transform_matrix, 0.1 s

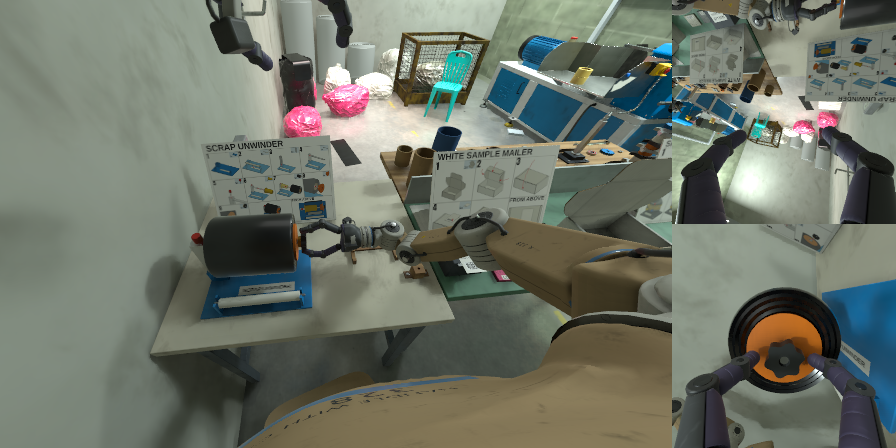R 474 -89 142, 25 97 2, -16 6 -99, 55, tips 0 -36 146, 0 35 146. L 434 -114 565, 55 -51 -67, 47 84 -26, 88, tips 0 53 146, 0 -52 146. Base. Head -21 47. Camera 93 -30 622, 63 -24 -74, -36 -93 0
right matrix: 0.955 -0.157 0.252 0.474 -0.245 0.063 0.968 -0.089 -0.168 -0.986 0.022 0.142; gripper: 0.055; thumb: 0.000 -0.036 0.146; index: 0.000 0.035 0.146
left matrix: -0.693 0.470 0.546 0.434 0.174 0.845 -0.506 -0.114 -0.699 -0.256 -0.668 0.565; gripper: 0.088; thumb: 0.000 0.053 0.146; index: 0.000 -0.052 0.146
base: 0.000 0.000 0.000
head: -0.365 0.824

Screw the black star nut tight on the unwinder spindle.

right matrix: 0.921 0.292 0.257 0.475 -0.254 -0.049 0.966 -0.089 0.295 -0.955 0.029 0.142
left matrix: -0.693 0.470 0.546 0.434 0.174 0.845 -0.506 -0.114 -0.699 -0.256 -0.667 0.565
head: -0.363 0.824
